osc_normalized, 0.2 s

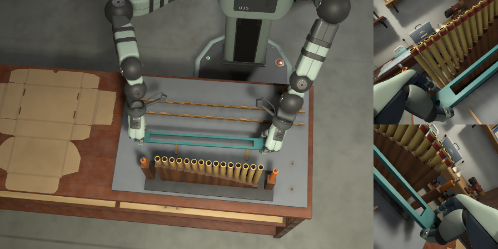R 606 -345 183, 0 -1 -100, 100 -1 0, 22, tips 13 15 105, 12 60 105, 6 38 52, -8 36 47. L 606 54 181, 1 -32 -95, -100 1 -1, 25, tips 14 -8 105, 13 -54 106, 6 -37 55, -8 -35 49. Base. Camera 1066 -75 1664, -33 -8 -94, -10 99 -5

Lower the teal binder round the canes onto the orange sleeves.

[0.074, 0.119, 0.278, 0.005, 0.004, 0.004, 0.84, 0.000, 0.000, 0.000, 0.000, 0.000, 0.000, 0.000, 0.000, 0.000, 0.000, 0.000, 0.000, 0.073, 0.115, 0.294, 0.000, 0.000, 0.000, 0.75, 0.000, 0.000, 0.000, 0.000, 0.000, 0.000, 0.000, 0.000, 0.000, 0.000, 0.000, 0.000, 0.000, 0.000, 0.000]
